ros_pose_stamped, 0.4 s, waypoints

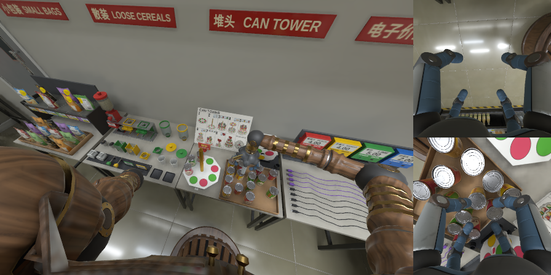R 589 -114 135, 1 1 -100, 99 -16 1, 73, tips 0 -46 179, 46 0 179, 0 46 179, -46 0 179. L 79 782 26, 0 0 -100, 64 -77 0, 120, tips 0 70 179, 69 0 179, 0 -69 179, -69 0 179. Base. Camera 111 20 933, 63 15 -76, 23 -97 0
right_pose: {position: {x: 0.5893, y: -0.1144, z: 0.1346}, orientation: {x: 0.760, y: 0.649, z: 0.004, w: 0.000}}
right_gripper: {position: 0.0728}
right_thumb: {thumb_x: 0.0000, thumb_y: -0.0461, thumb_z: 0.1788}
right_index: {index_x: 0.0460, index_y: -0.0002, index_z: 0.1787}
right_middle: {middle_x: -0.0001, middle_y: 0.0463, middle_z: 0.1787}
right_ring: {ring_x: -0.0456, ring_y: 0.0003, ring_z: 0.1788}
left_pose: {position: {x: 0.0793, y: 0.7819, z: 0.0264}, orientation: {x: 0.940, y: 0.342, z: -0.002, w: 0.002}}
left_gripper: {position: 0.1200}
left_thumb: {thumb_x: 0.0000, thumb_y: 0.0702, thumb_z: 0.1791}
left_index: {index_x: 0.0694, index_y: 0.0000, index_z: 0.1790}
left_middle: {middle_x: 0.0000, middle_y: -0.0694, middle_z: 0.1791}
left_ring: {ring_x: -0.0694, ring_y: 0.0000, ring_z: 0.1790}
base: {forward: 0.0000, left: 0.0000, turn_left: 0.000}

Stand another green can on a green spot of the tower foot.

right_pose: {position: {x: 0.5262, y: -0.2515, z: 0.1260}, orientation: {x: 0.734, y: 0.679, z: -0.002, w: -0.001}}
right_gripper: {position: 0.0730}
right_thumb: {thumb_x: 0.0000, thumb_y: -0.0456, thumb_z: 0.1789}
right_index: {index_x: 0.0454, index_y: -0.0002, index_z: 0.1786}
right_middle: {middle_x: -0.0002, middle_y: 0.0458, middle_z: 0.1785}
right_ring: {ring_x: -0.0460, ring_y: 0.0003, ring_z: 0.1789}
left_pose: {position: {x: 0.0794, y: 0.7820, z: 0.0267}, orientation: {x: 0.940, y: 0.342, z: -0.002, w: 0.001}}
left_gripper: {position: 0.1206}
left_thumb: {thumb_x: 0.0000, thumb_y: 0.0700, thumb_z: 0.1791}
left_index: {index_x: 0.0698, index_y: 0.0000, index_z: 0.1791}
left_middle: {middle_x: 0.0000, middle_y: -0.0698, middle_z: 0.1791}
left_ring: {ring_x: -0.0698, ring_y: 0.0000, ring_z: 0.1791}
base: {forward: -0.0001, left: 0.0000, turn_left: 0.000}
